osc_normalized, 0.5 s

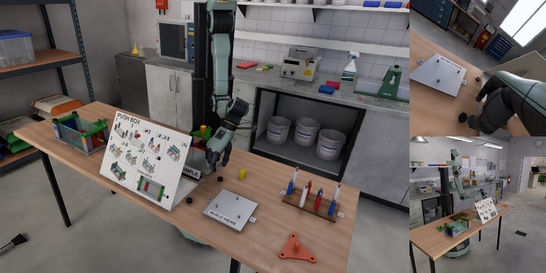R 577 -78 84, 0 0 -100, 58 -81 0, 22, tips 20 27 148, 20 85 150, 8 52 89, -14 48 79. Base. Camera 1448 -273 734, -86 13 -49, 14 99 2

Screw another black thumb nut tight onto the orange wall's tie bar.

[-0.011, -0.006, -0.074, 0.008, -0.007, -0.009, 0.62, 0.000, 0.000, 0.000, 0.000, 0.000, 0.000, 0.000, 0.000, 0.000, 0.000, 0.000, 0.000, 0.000, 0.000, 0.000]
